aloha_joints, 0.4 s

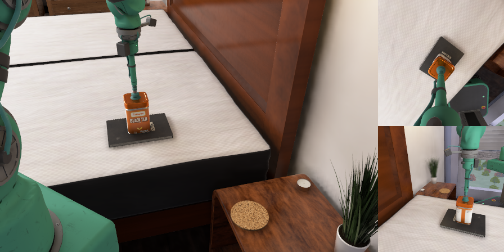R joints -21 36 25 66 -17 62 4, 656 232 164, 0 0 -100, 0 -100 0, 40. Torso joints 391. Camera -56 -382 674, 72 42 -55, 51 -86 0
[-0.370, 0.624, 0.435, 1.154, -0.290, 1.084, 0.077, 1.00, 0.391]

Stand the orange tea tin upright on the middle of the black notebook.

[-0.334, 0.548, 0.443, 1.216, -0.294, 1.094, 0.037, 1.00, 0.391]
